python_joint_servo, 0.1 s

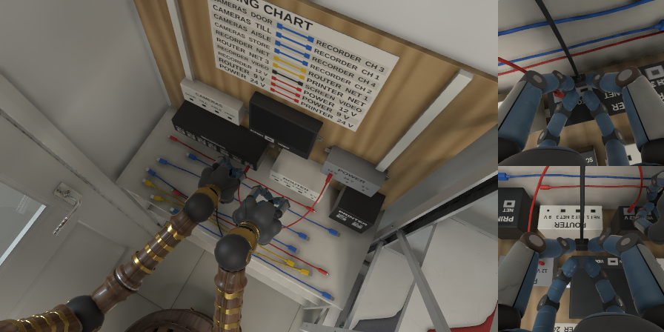R joints -15 8 -6 121 -15 -86 -28, 700 -83 238, 70 -2 -72, 51 71 48, 22, tips 0 -24 178, 25 2 178, 0 18 175, -18 0 175. L joints -16 10 -3 96 -19 -66 -36, 773 102 88, 68 9 -72, -43 85 -30, 20, tips 0 23 178, 21 -6 177, 0 -17 175, -17 0 175. Torso joints 530. Base. Camera 409 -166 1264, 33 17 -93, 48 -88 0
right.servo_j([-0.269, 0.131, -0.108, 2.107, -0.265, -1.506, -0.487])
right.gripper.move(0.022)
right.move_thumb(0.000, -0.024, 0.178)
right.move_index(0.025, 0.002, 0.178)
right.move_middle(0.000, 0.018, 0.175)
right.move_ring(-0.018, 0.000, 0.175)
left.servo_j([-0.275, 0.166, -0.051, 1.678, -0.332, -1.157, -0.629])
left.gripper.move(0.020)
left.move_thumb(0.000, 0.023, 0.178)
left.move_index(0.021, -0.006, 0.177)
left.move_middle(0.000, -0.017, 0.175)
left.move_ring(-0.017, 0.000, 0.175)
torso.move(0.530)
base.move(0.000, 0.000, 0.000)

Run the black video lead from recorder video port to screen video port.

right.servo_j([-0.269, 0.132, -0.108, 2.105, -0.265, -1.506, -0.487])
right.gripper.move(0.007)
right.move_thumb(0.000, -0.019, 0.176)
right.move_index(0.018, -0.004, 0.175)
right.move_middle(0.000, 0.019, 0.175)
right.move_ring(-0.019, 0.000, 0.175)
left.servo_j([-0.266, 0.202, -0.049, 1.640, -0.320, -1.157, -0.664])
left.gripper.move(0.005)
left.move_thumb(0.000, 0.018, 0.176)
left.move_index(0.017, 0.000, 0.175)
